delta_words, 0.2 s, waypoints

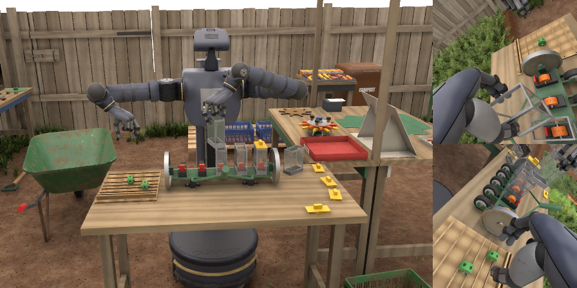R -388 525 1639, 0 100 0, 100 0 7, 42, tips 15 18 124, 24 75 125, 6 75 125, -10 40 66, -21 39 60. L -10 452 1604, 0 100 0, 93 0 37, 38, tips 15 -19 124, 23 -72 126, 6 -72 125, -10 -42 56, -22 -42 51. Base. Camera 750, 0 33 94, 100 1 0

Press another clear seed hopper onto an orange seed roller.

R right 0 close 1t500499500i500500500m500500500r500500500l500500499 L left 38 down 21 away 15 cw 9 close 15t502473493i499514497m500514496r500500500l500500500 B500500500
